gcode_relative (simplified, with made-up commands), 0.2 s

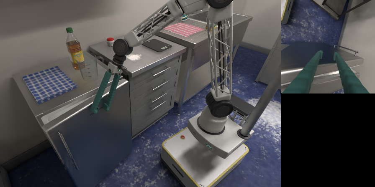R 774 -371 655, 46 -1 -89, 87 23 45, 70. Camera 999 417 1414, -43 -64 -63, -83 56 0

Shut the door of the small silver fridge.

G91 G1 X4.2 Y-9.1 Z0.1 A-0.1 B-0.3 C-2.3 S69.5
